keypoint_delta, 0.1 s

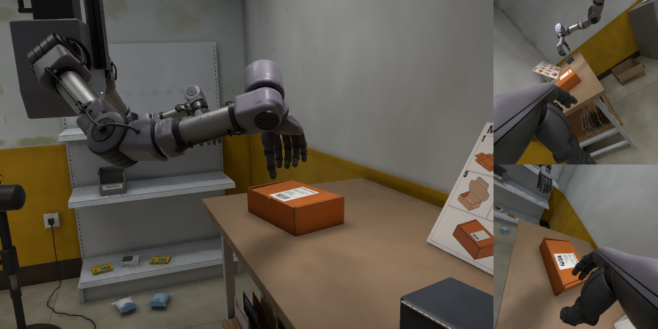R 61 198 893, 3 100 8, 37 -9 93, 60, tips 15 10 124, 24 84 126, 5 85 126, -14 85 122, -36 85 110. L -167 234 1556, 8 98 -15, -44 17 88, 96, tips 15 12 123, 26 -104 125, 5 -106 125, -16 -106 122, -40 -102 103. Base. Camera 387, -1 21 98, 100 5 0

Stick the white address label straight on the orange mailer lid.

done
